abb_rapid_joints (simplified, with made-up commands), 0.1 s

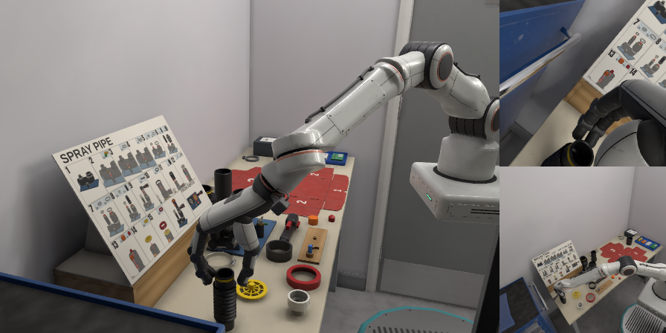R joints -45 58 57 -54 54 60, 699 511 125, 0 1 -100, 100 -10 0, 48, tips 21 32 177, 33 101 178, 9 101 178, -14 58 93, -31 56 84. Torso joints 568. Base. Camera 573 1182 586, 11 -94 -32, -99 -12 1
MoveAbsJ [-44.7,58.5,57.1,-53.6,53.5,59.6], v10, fine, tool0;
g_MoveTo 47.8;
Set_thumb [20.9,32.0,177.0];
Set_index [33.4,101.2,178.2];
Set_middle [8.9,101.0,178.2];
Set_ring [-13.9,57.5,93.5];
Set_little [-30.6,55.7,84.3];
Set_torso [568.4];
Set_base [0.0,0.0,0.0];

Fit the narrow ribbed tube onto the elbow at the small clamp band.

g_MoveTo 36.7;
Set_thumb [20.9,39.0,177.0];
Set_index [33.4,95.2,178.2];
Set_middle [8.9,95.0,178.2];
Set_little [-30.3,55.7,84.4];
